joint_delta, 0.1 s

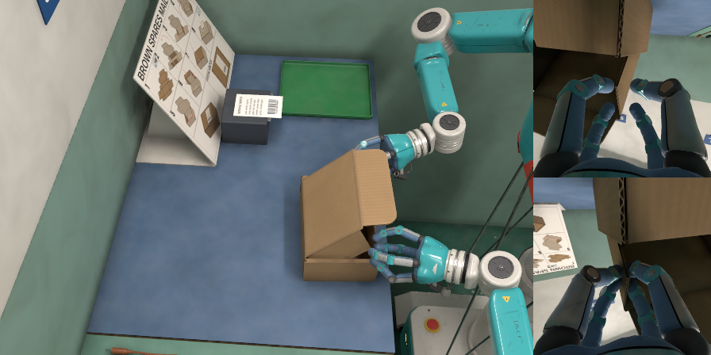R joints 56 44 -82 128 -24 -74 51, 479 -76 897, 92 36 -17, -12 67 73, 2, tips 0 -7 123, 9 0 123, 0 9 123, -8 0 122. L joints 37 50 -67 138 -28 -72 39, 440 133 900, 94 -30 -19, 6 66 -75, 30, tips 0 22 123, 21 0 123, 0 -22 123, -22 0 123. Torso joints 381. Base. Camera 603 736 1821, 5 -64 -77, -100 -7 0

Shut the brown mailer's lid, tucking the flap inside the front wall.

R500501499496501506501498t501513492i477502483m502473479r521502485 L420465582496503543416501t500500500i500500500m500500500r500500500 B500500500
